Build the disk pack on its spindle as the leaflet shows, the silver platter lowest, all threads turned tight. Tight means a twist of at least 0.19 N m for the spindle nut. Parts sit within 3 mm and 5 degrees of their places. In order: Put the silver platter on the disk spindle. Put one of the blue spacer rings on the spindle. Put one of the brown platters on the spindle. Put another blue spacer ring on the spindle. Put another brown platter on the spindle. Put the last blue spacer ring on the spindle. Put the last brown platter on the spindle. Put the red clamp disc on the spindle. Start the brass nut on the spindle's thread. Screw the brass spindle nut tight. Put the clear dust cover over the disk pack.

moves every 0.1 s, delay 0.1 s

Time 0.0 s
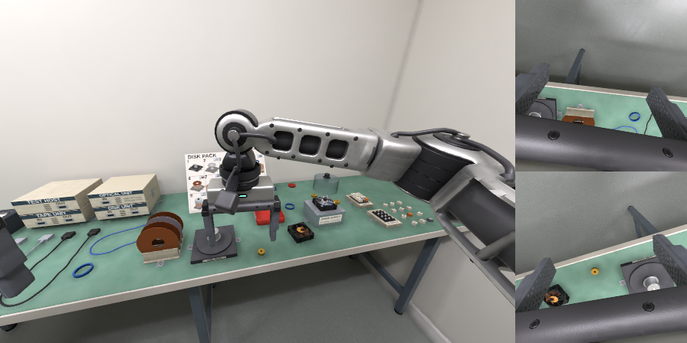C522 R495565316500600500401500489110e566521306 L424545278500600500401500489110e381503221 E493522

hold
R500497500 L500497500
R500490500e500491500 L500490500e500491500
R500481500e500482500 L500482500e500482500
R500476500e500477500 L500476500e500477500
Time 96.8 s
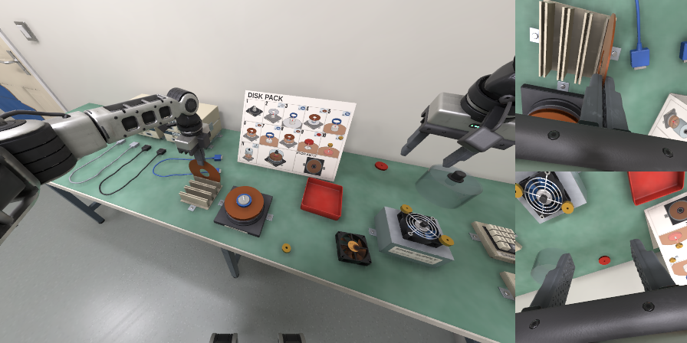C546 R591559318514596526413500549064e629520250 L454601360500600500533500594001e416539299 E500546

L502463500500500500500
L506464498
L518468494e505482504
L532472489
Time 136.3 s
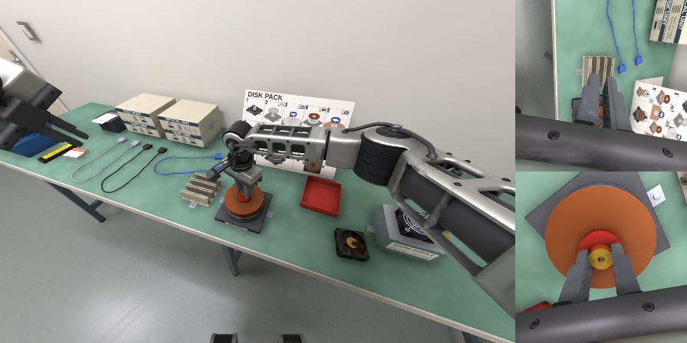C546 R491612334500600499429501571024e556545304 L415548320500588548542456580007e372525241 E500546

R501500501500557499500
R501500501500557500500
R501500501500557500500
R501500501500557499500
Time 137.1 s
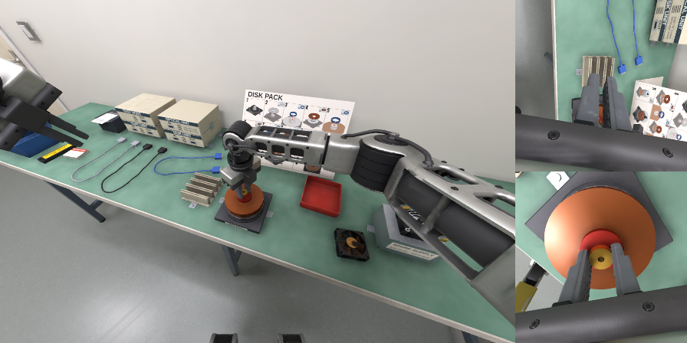C546 R491612334500600500577500564024e555549303 L415548320500588548542456580007e372525241 E500546

R501500501500557500500
R501500501500557499500
R501500501500557499500
R501500501501557499500
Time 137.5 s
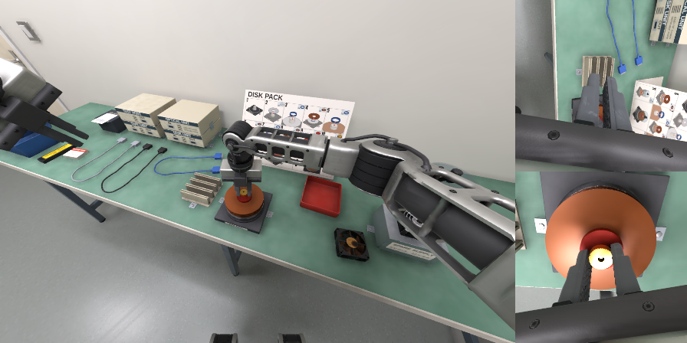C546 R491612334500600499599500487024e555551302 L415548320500588548542456580007e372525241 E500546

R501500500501557499500
R501500500500557499500e498509497
R501500500500557500500
R501500500500557500500
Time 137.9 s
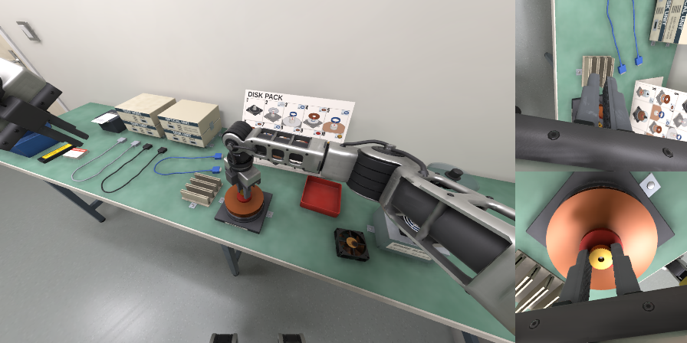C546 R491612334500600500557499418024e555554301 L415548320500588548542456580007e372525241 E500546

R500500501500557499500
R500500501500544499500
R500500501500522500500
hold
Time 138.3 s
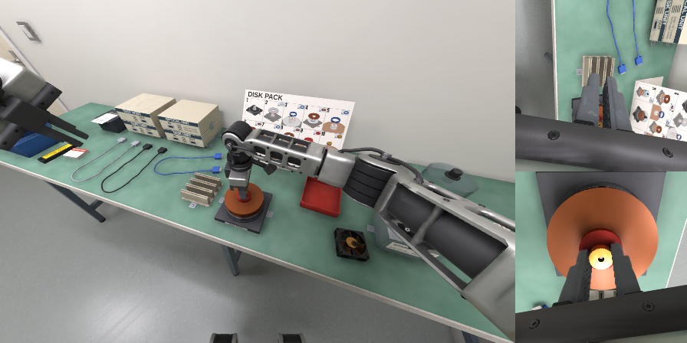C546 R491612334501600499484500401024e554557300 L415548320500588548542456580007e372525241 E500546

hold
R501500501500500500510
hold
hold
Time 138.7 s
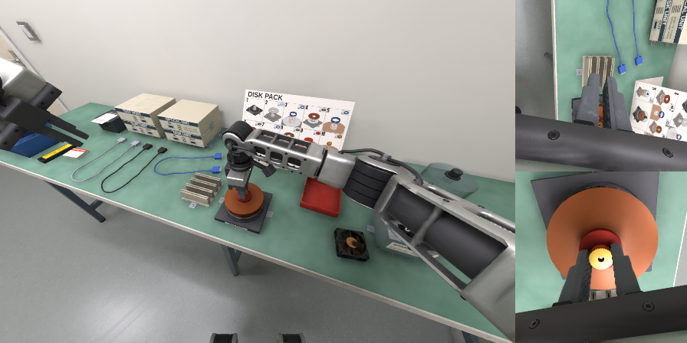C546 R491612334500600499478500402025e554557300 L415548320500588548542456580007e372525241 E500546

hold
R499500499500496500500
R499500499500476500500
R499500499500455500500
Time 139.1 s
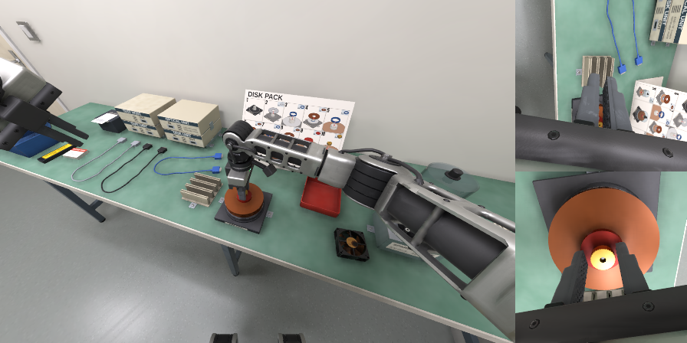C546 R491612334501600499480500402034e554557300 L415548320500588548542456580007e372525241 E500546

R500500500500445500500
R500499500500444500500
R500499500499443501500
R500500500499443500500
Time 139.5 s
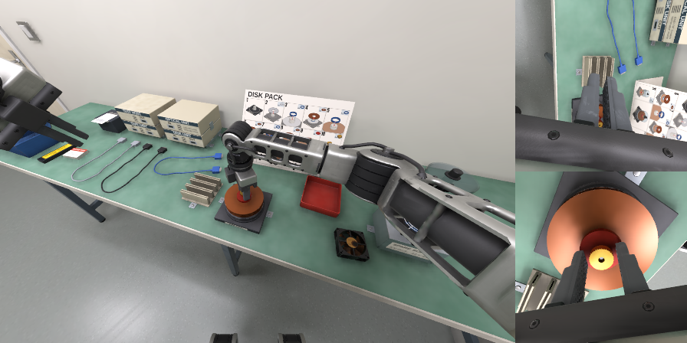C546 R491612334501600500550500413034e555554301 L415548320500588548542456580007e372525241 E500546

R500500500500443500500
R499500500500443501500
R500500500500443500500
R500500500500443500500
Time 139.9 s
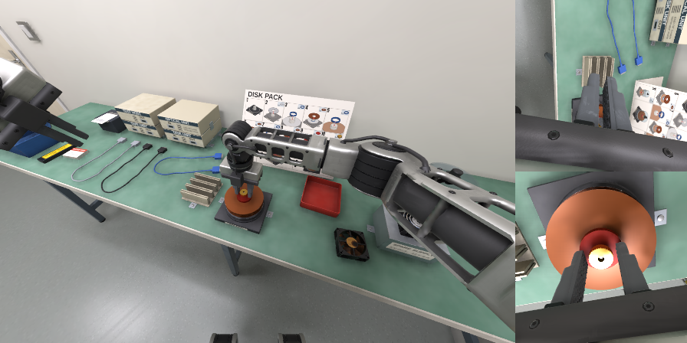C546 R491612334500600500598500479034e555551302 L415548320500588548542456580007e372525241 E500546

R500500500500443500500
R500500500499443500500
R500500500499443500500
R500500500500443501500
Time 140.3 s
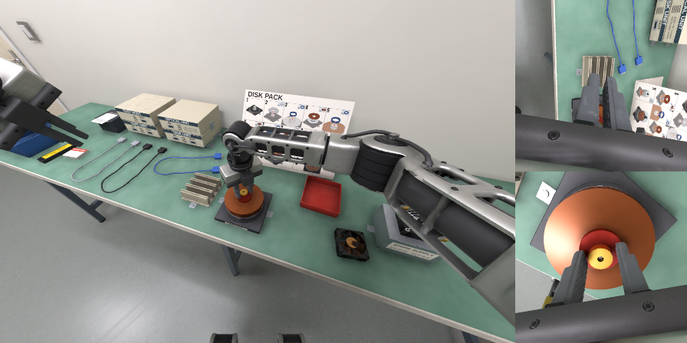C546 R491612334501600500581499558034e555548303 L415548320500588548542456580007e372525241 E500546

R500500500500443501500
R500500500500443500500
R500500500500443500500
R500500500500443500500
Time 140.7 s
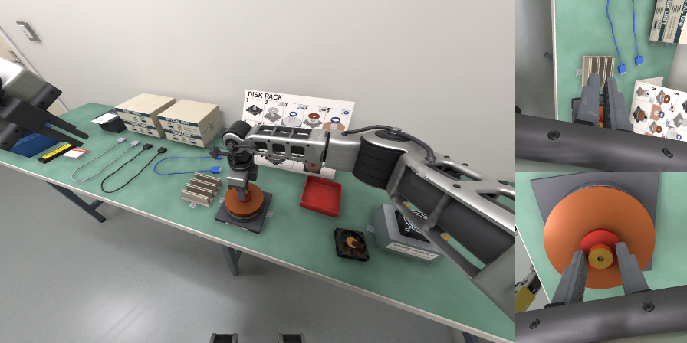C546 R491612334500600500512500599034e555546304 L415548320500588548542456580007e372525241 E500546

R500499500499443500500
R500500500499443500500
R500500500500443500500
R500500500500443500500
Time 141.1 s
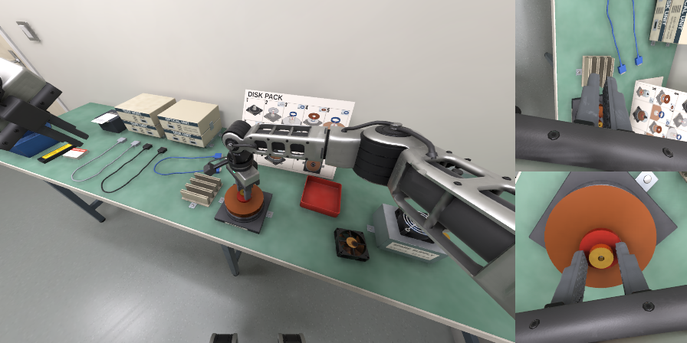C546 R491612334501600499434501575034e555544304 L415548320500588548542456580007e372525241 E500546

R500500500500443500500
R500500500499443500500
R500500500499443500500
R500500500500443500500
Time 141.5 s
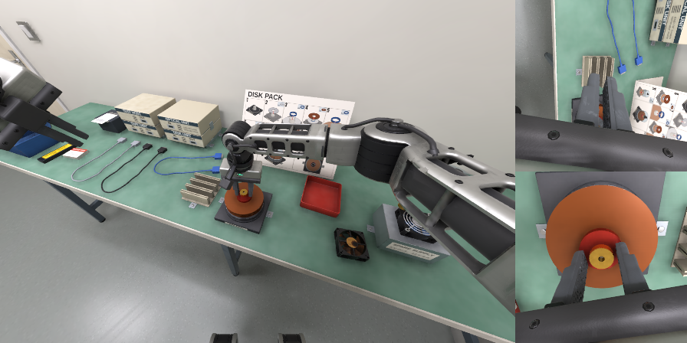C546 R491612334501600500400501502034e555543304 L415548320500588548542456580007e372525241 E500546

R500500500500443501500
R500500500500447500500
R500500500500467500500
R500500500500487500500
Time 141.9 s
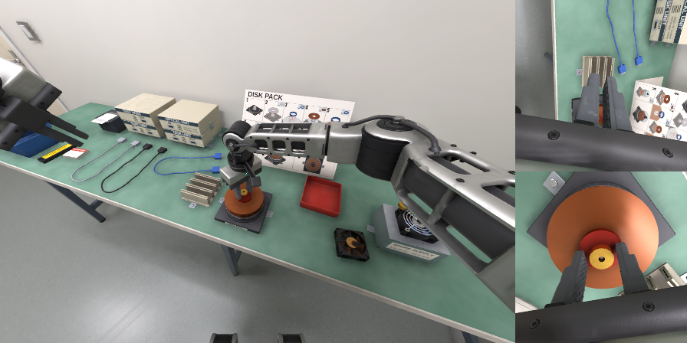C546 R491612334500600500430500429034e555542304 L415548320500588548542456580007e372525241 E500546

hold
R500500500500500500467
hold
hold
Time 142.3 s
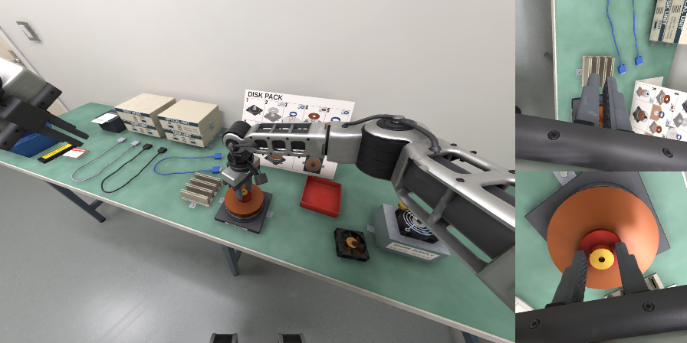C546 R491612334500600500438500421024e555542304 L415548320500588548542456580007e372525241 E500546

hold
R500500501500504500500
R500500501500523500500
R500500501500544500500
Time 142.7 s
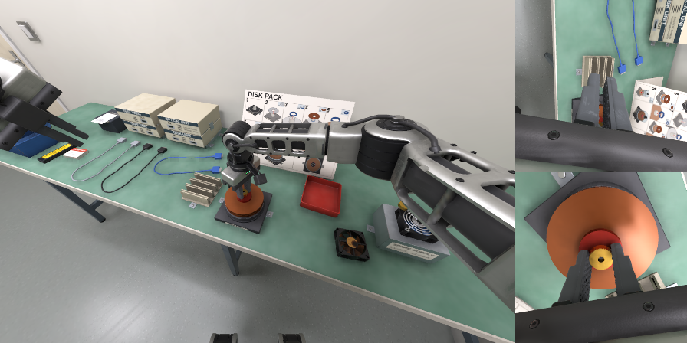C546 R491612334500600500434500425024e555542305 L415548320500588548542456580007e372525241 E500546

R500500501500555500500
R500500501500557499500
R500500501500558499500e501506498
R501500501501558500500
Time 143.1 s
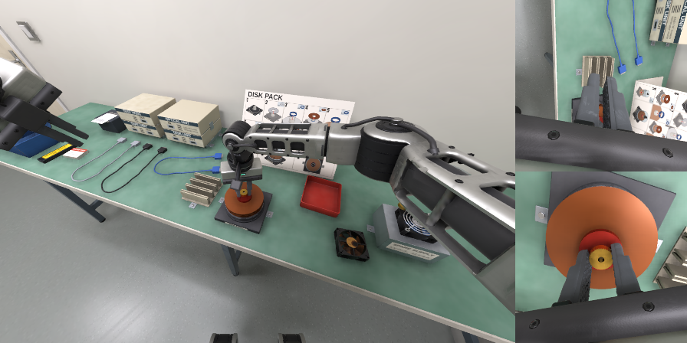C546 R491612334501600499400500493024e555543304 L415548320500588548542456580007e372525241 E500546

R501500501501557500500
R501500501500557500500
R501500501500557499500
R501500501500557499500
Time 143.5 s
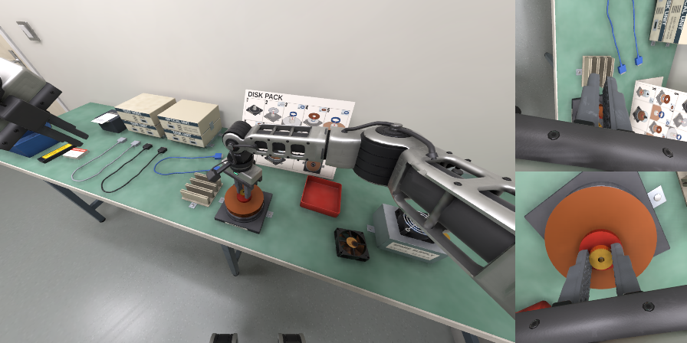C546 R491612334500600499428500570024e555545304 L415548320500588548542456580007e372525241 E500546

R501500501500557499500
R501500501500558499500
R501500501500558499500
R501500500500557499500
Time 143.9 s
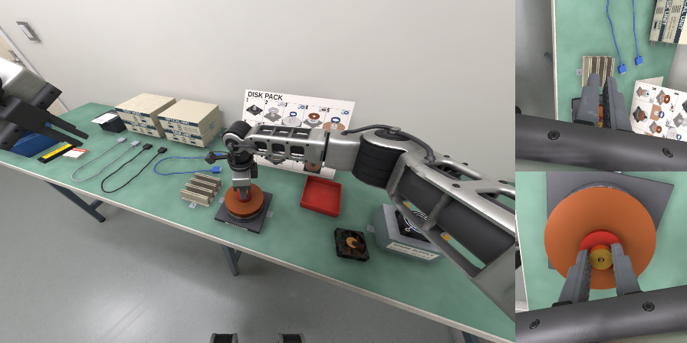C546 R491612334500600499503501600024e555546304 L415548320500588548542456580007e372525241 E500546

R501500500501557499500
R501500500501557500500
R501500500500557500500
R501500500500557499500
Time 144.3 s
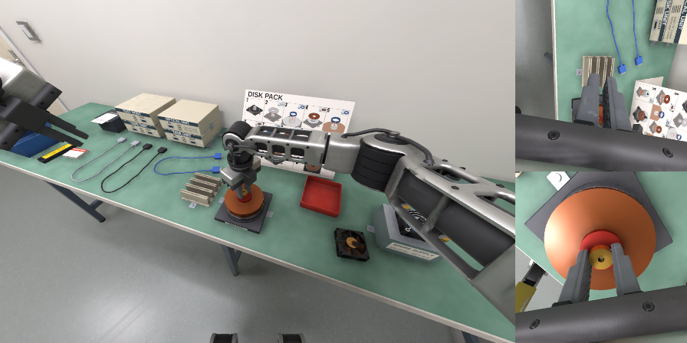C546 R491612334500600500576500565024e556548303 L415548320500588548542456580007e372525241 E500546

R501500500500557499500
R501500500500557500500
R501500500500557500500e501509497
R501500500500557499500
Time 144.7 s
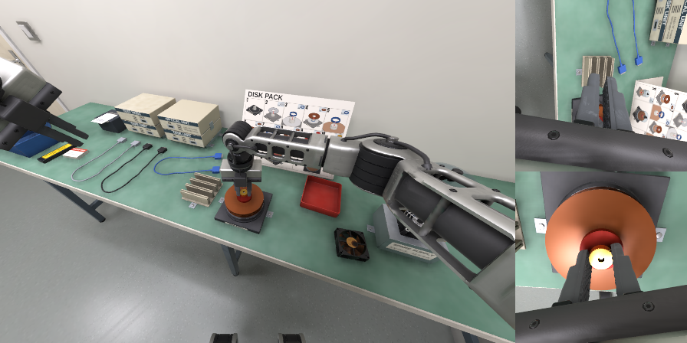C546 R491612334500600500599500487024e556550302 L415548320500588548542456580007e372525241 E500546

R500500500500557499500
R500500500500557499500
R500500500500557499500
R500500500500557499500
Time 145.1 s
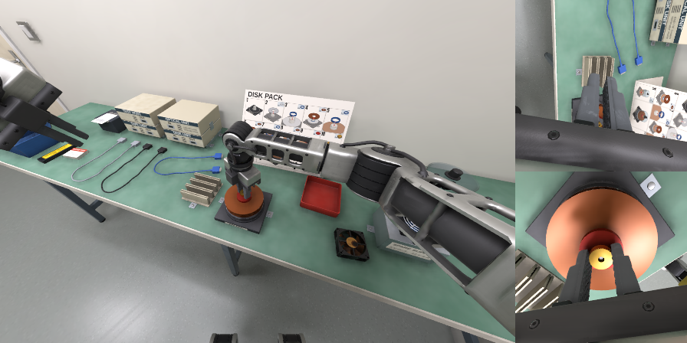C546 R491612334500600500557500418024e555554301 L415548320500588548542456580007e372525241 E500546

R500500500500557500500
R500500500500553500500
R500500500500534500500
R500500500500513500500
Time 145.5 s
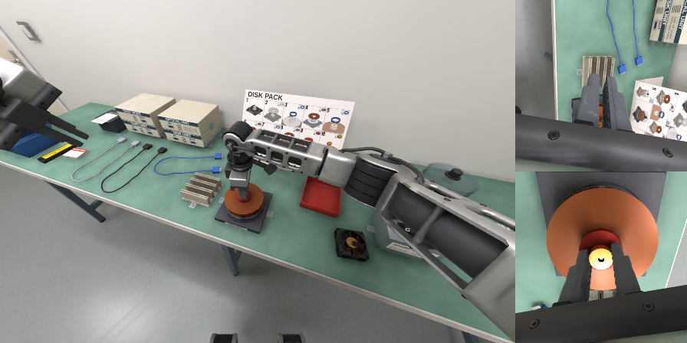C546 R491612334500600499484500401024e555557300 L415548320500588548542456580007e372525241 E500546

hold
hold
R500500500500500500510
hold
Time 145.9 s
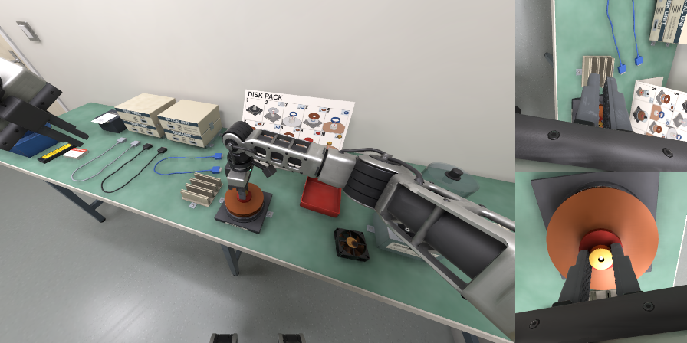C546 R491612334500600499479500402025e555557300 L415548320500588548542456580007e372525241 E500546

hold
hold
R500500500500496500500
R500500500500477500500
R500500500500456500500
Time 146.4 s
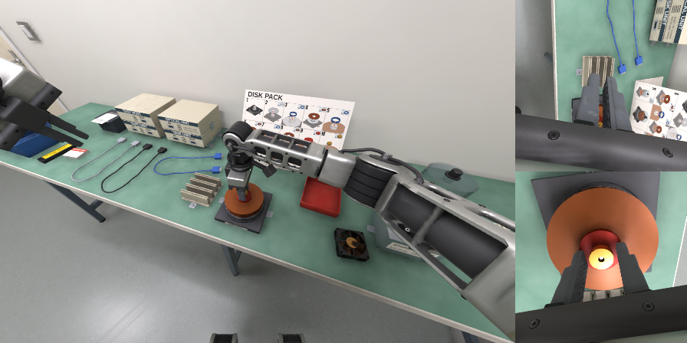C546 R491612334500600500481500402034e555557300 L415548320500588548542456580007e372525241 E500546

R500500501500445500500
R500500501500443500500
R500500500500443500500
R500499500500443500500
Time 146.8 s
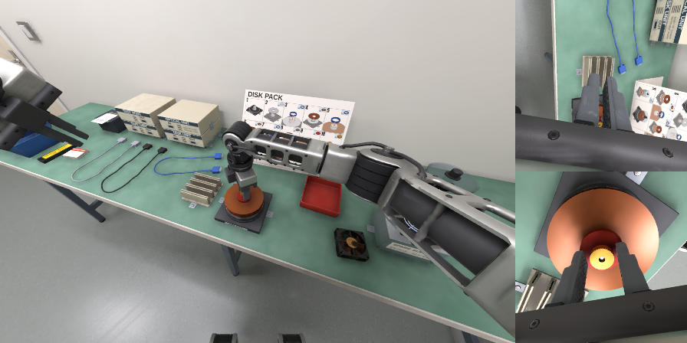C546 R491612334501600500550499414034e555554301 L415548320500588548542456580007e372525241 E500546

R500500500500443500500
R500500500499443500500
R500500500499443500500
R500500500500443501500
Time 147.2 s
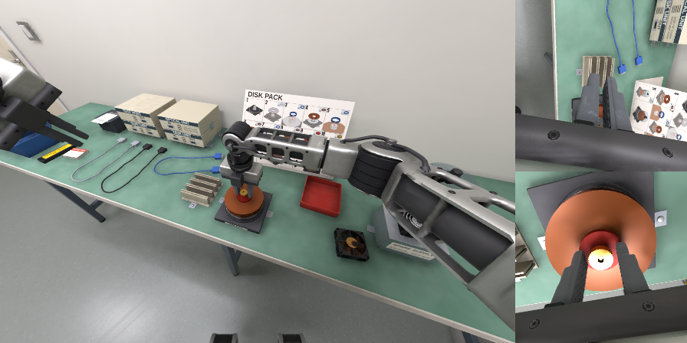C546 R491612334501600500598499479034e555551302 L415548320500588548542456580007e372525241 E500546

R500500500500443501500
R500500500500443500500
R500500500500443500500
R500499500500443500500
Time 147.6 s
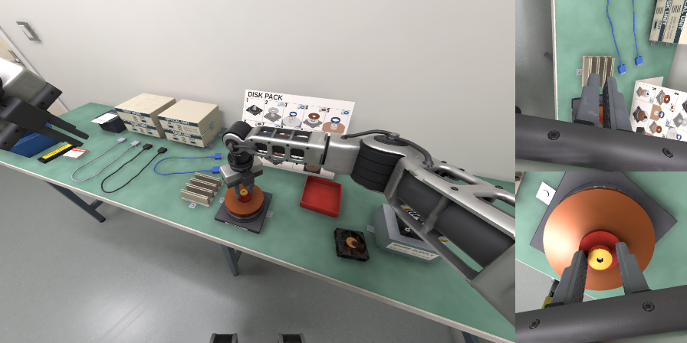C546 R491612334500600500581500558034e555548303 L415548320500588548542456580007e372525241 E500546

R500500500500443500500
R500500500499443500500
R500500500499443500500
R500500500500444500500
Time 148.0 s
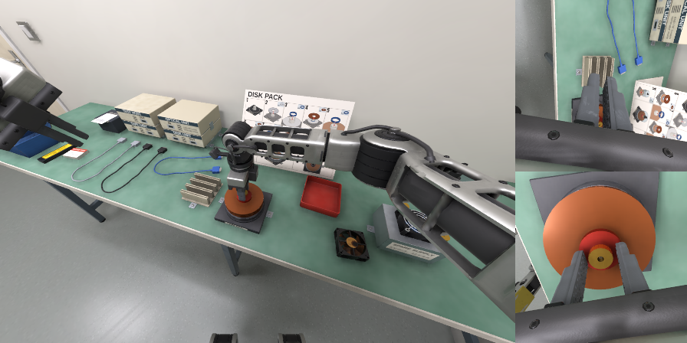C546 R491612334501600500511500599034e555546304 L415548320500588548542456580007e372525241 E500546

R500500499500443500500
R500500500500443500500
R500500501499443500500
R500500500499443500500
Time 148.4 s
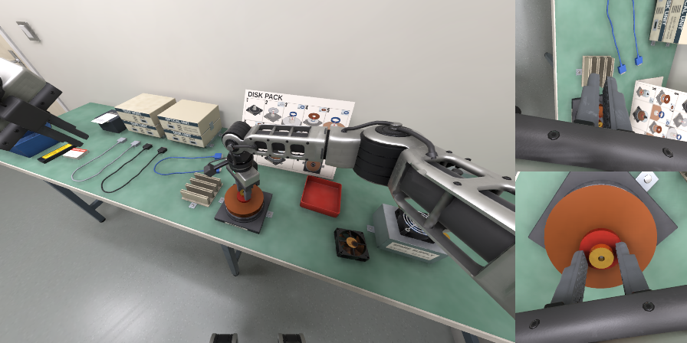C546 R491612334501600500434500575034e555544304 L415548320500588548542456580007e372525241 E500546

R500500500499443500500
R500500500500443501500
R500500500500443501500
R500500500500443500500
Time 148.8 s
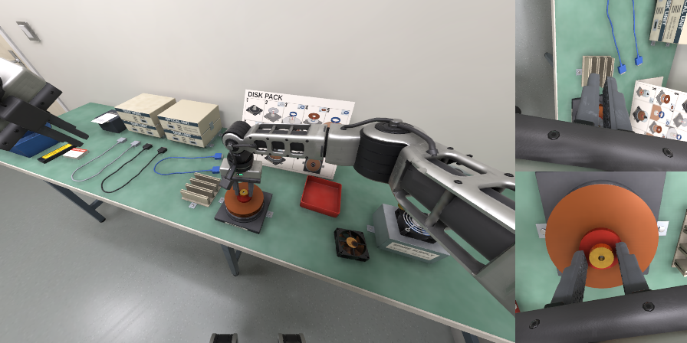C546 R491612334500600500400500502034e555543304 L415548320500588548542456580007e372525241 E500546

R500500500500443500500
R500500500500447500500
R500500500500466500500
hold
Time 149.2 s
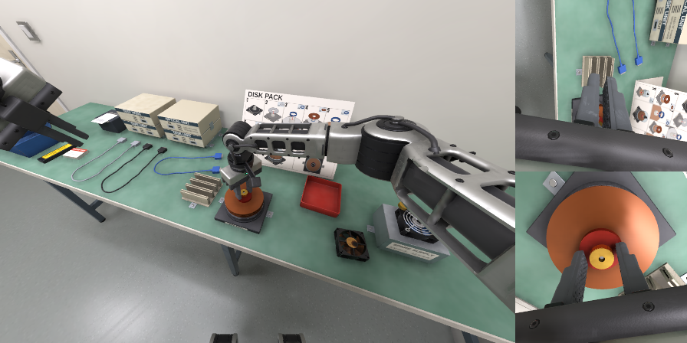C546 R491612334500600500430500429034e555542304 L415548320500588548542456580007e372525241 E500546

hold
R500500500500500500466
hold
hold
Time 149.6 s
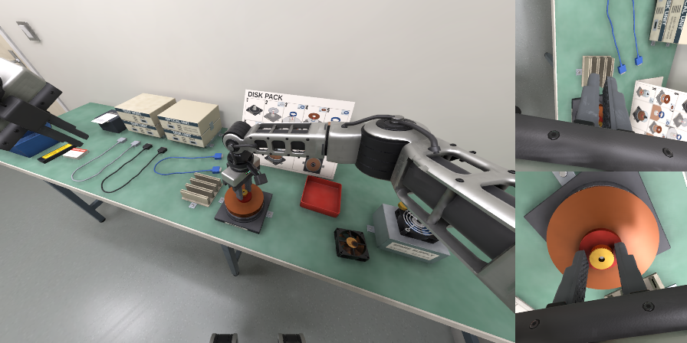C546 R491612334500600500438500421024e555542304 L415548320500588548542456580007e372525241 E500546

hold
R500500500500504500500
R500500500500523500500
R500500500500544499500
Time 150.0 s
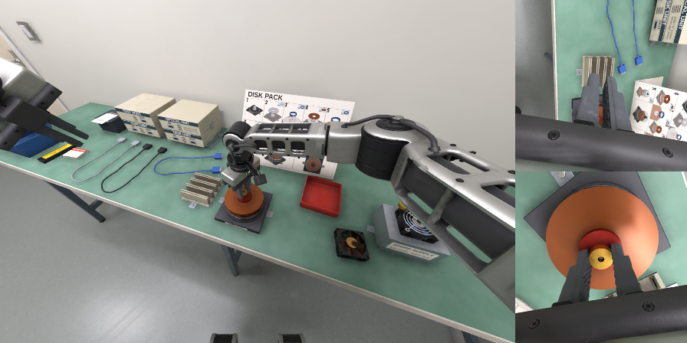C546 R491612334500600500434500425024e555542304 L415548320500588548542456580007e372525241 E500546

R501500501500555499500
R501500501500557500500
R501500501501557500500e502506499
R501500501501557499500
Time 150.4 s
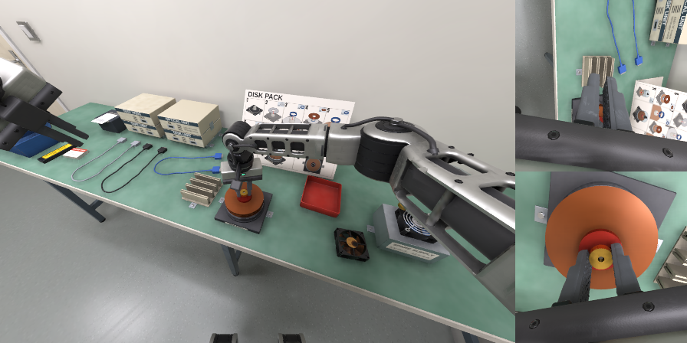C546 R491612334500600499400500494024e555543304 L415548320500588548542456580007e372525241 E500546

R500500500500557499500
R500500500500557500500
R501500501500557500500
R501500501500557499500
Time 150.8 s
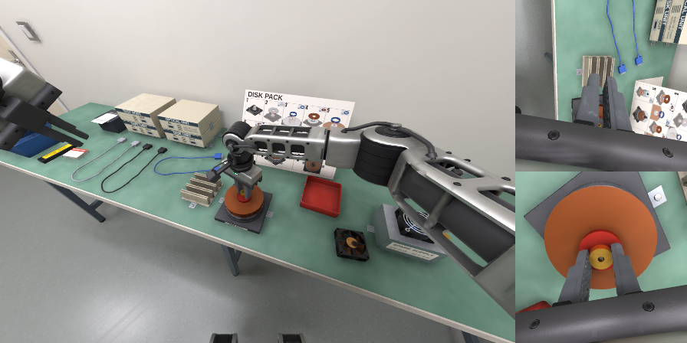C546 R491612334500600499428500569024e555545304 L415548320500588548542456580007e372525241 E500546

R501500501500557499500
R501500500500557499500
R501500500500558499500
R501500500500558499500
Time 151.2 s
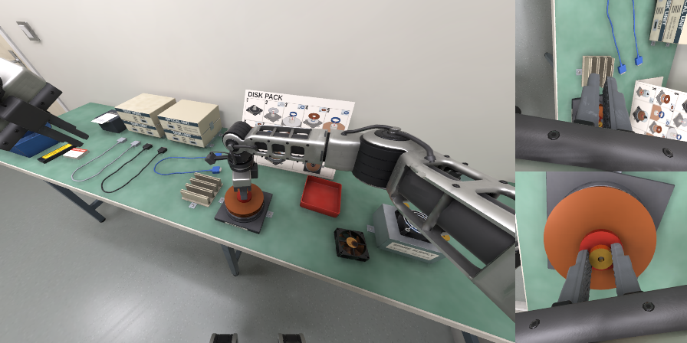C546 R491612334500600499503501600024e555546303 L415548320500588548542456580007e372525241 E500546

R501500501501557499500
R501500501501557499500
R500500501500557500500
R500500500500557500500
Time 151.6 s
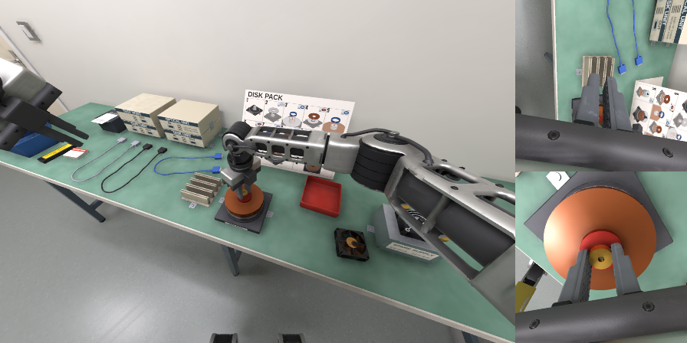C546 R491612334500600499576500565024e555548303 L415548320500588548542456580007e372525241 E500546

R501500500501557499500
R501500500501557499500
R501500501500557499500
R501500501500557500500e498509498
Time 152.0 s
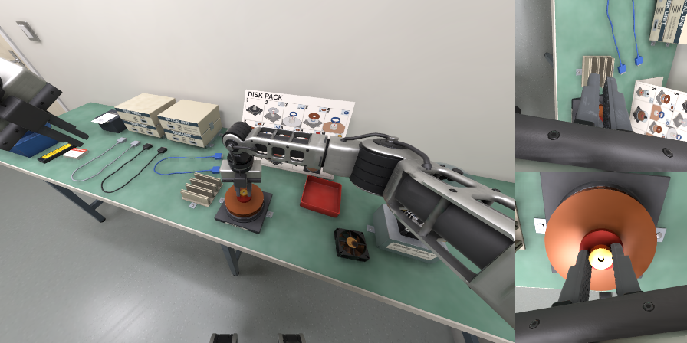C546 R491612334500600500599500488024e556550302 L415548320500588548542456580007e372525241 E500546

R501500501500557499500
R501500500500557499500
R501500500501557499500
R501500500501557499500
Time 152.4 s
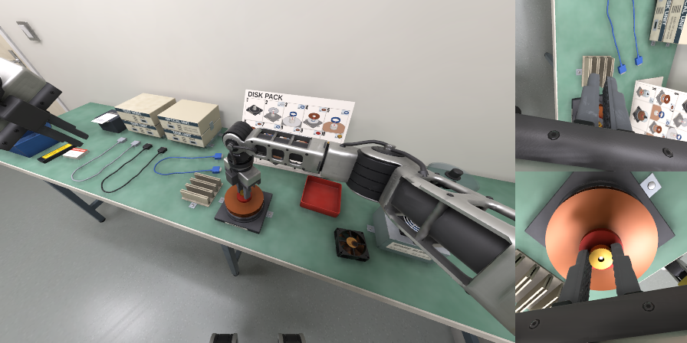C546 R491612334500600499558499418024e555553301 L415548320500588548542456580007e372525241 E500546

R500500500500557500500
R500500501500554500500
R501500501500534500500
R501500500500513500500
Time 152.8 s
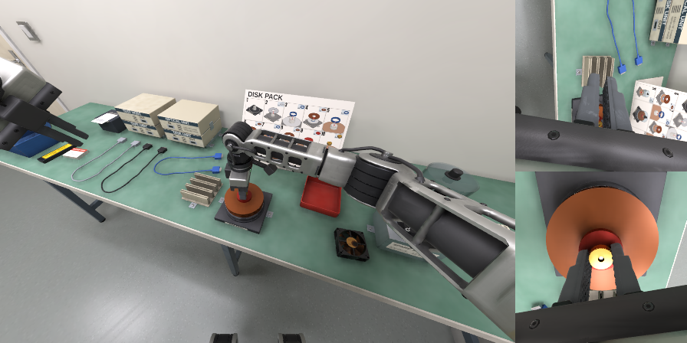C546 R491612334500600500484500401024e555556300 L415548320500588548542456580007e372525241 E500546

hold
hold
R501500501500499500510
hold
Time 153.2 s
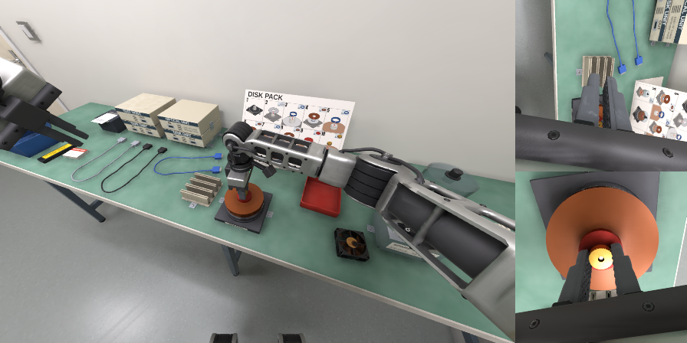C546 R491612334500600500479500402025e555557300 L415548320500588548542456580007e372525241 E500546

R500499500
hold
R499500499500496500500
R499500499500477500500
